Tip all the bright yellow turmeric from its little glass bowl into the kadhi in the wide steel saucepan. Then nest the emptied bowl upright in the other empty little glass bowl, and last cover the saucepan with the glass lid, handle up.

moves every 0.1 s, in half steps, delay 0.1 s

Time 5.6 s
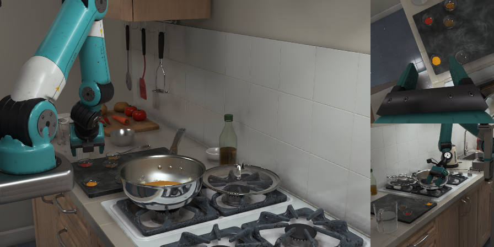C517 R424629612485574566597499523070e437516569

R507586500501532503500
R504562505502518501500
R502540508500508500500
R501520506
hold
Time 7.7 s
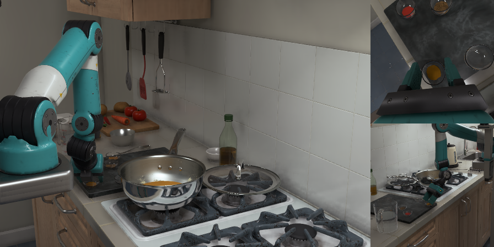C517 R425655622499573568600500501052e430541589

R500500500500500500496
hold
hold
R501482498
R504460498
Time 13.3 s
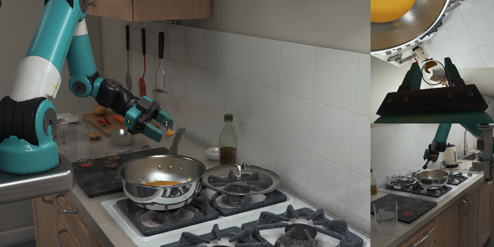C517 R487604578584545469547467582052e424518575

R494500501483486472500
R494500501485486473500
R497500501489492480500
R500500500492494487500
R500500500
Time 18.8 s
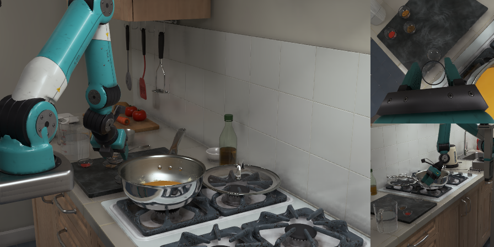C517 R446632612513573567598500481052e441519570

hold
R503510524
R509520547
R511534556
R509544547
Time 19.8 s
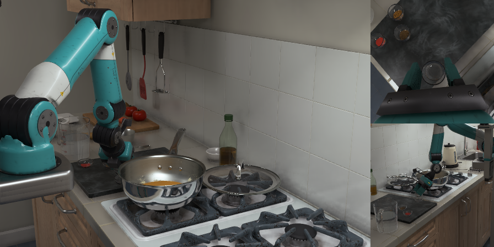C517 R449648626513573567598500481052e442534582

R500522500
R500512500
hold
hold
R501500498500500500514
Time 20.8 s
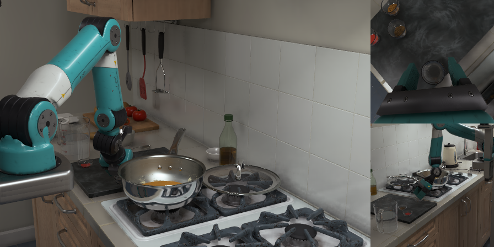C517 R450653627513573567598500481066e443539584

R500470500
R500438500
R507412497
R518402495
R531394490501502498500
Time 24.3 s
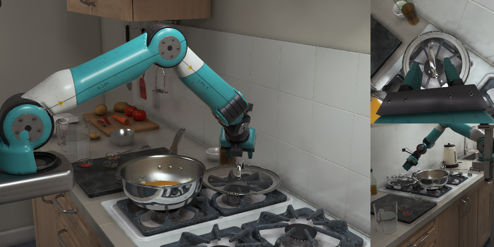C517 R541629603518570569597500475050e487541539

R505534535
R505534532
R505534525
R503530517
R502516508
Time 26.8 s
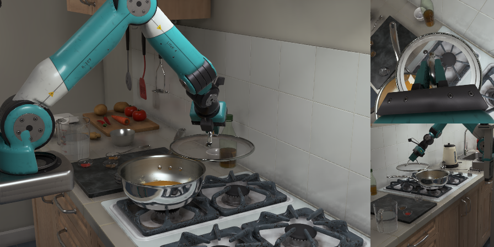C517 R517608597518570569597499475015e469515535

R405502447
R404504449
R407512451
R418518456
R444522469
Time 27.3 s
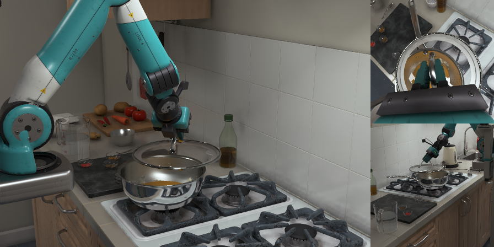C517 R494608585518570569597499475015e459505528

R469520481
R488514492
R494504498
hold
hold
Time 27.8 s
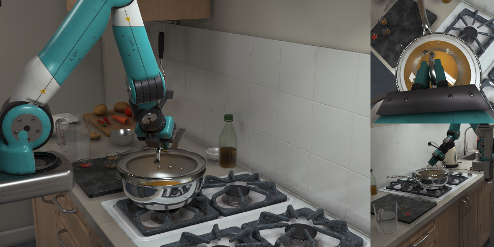C517 R484613579518570569597500475015e461507528

hold
R500500500
R499504502
R498508503
R499508502
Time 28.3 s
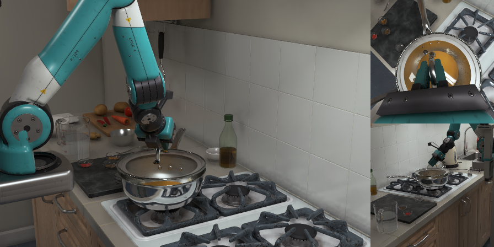C517 R484614579518570569597500475015e462507528

R500508500
R500510500
R498510499
R498508499
R498510499
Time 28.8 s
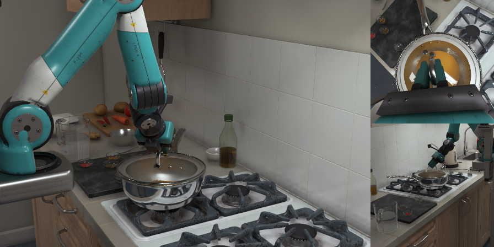C517 R483617580518570569597500475015e465510529

R498498499
hold
hold
R500498500
hold
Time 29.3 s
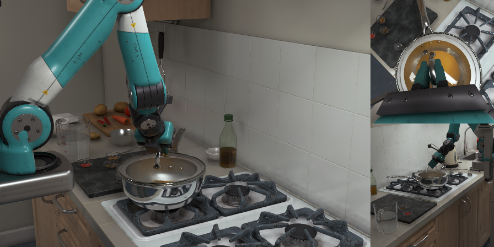C517 R483617580518570569597500475015e465509529

hold
R500500500500500500535
hold
hold
hold
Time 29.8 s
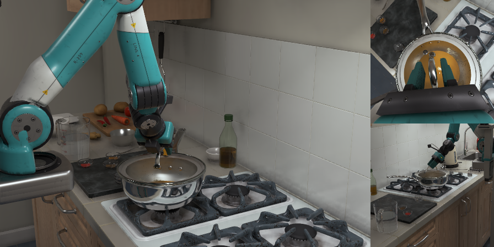C517 R483617580518570569597500475036e465510529

R498488496
R497468491
R496446485
R495430482
R495422479
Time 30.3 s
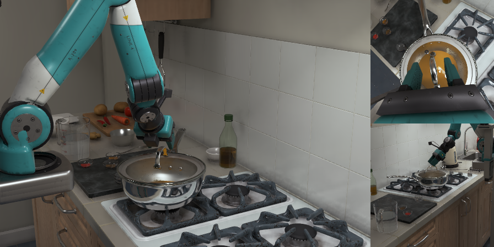C517 R483611578518570569597500475050e458504526

R495422479
R496432485
R496444488
R498466492
R499486497
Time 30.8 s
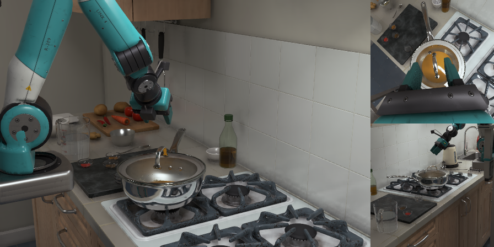C517 R482592573518570569597500475050e438494518

hold
hold
R500500500
hold
hold
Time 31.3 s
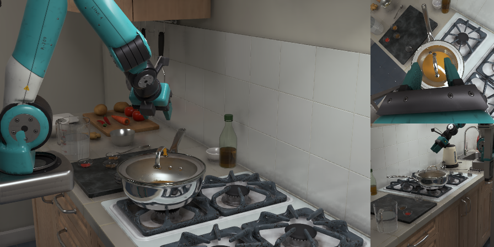C517 R482590573518570569597500475050e436493517

hold
hold
hold
hold
hold
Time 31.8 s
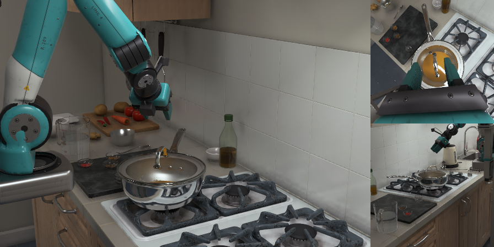C517 R482590573518570569597500475050e436493517

hold
hold
hold
hold
hold
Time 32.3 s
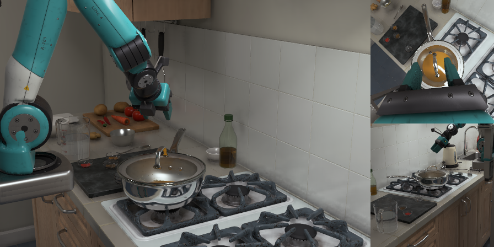C517 R482590573518570569597500475050e436493517

done
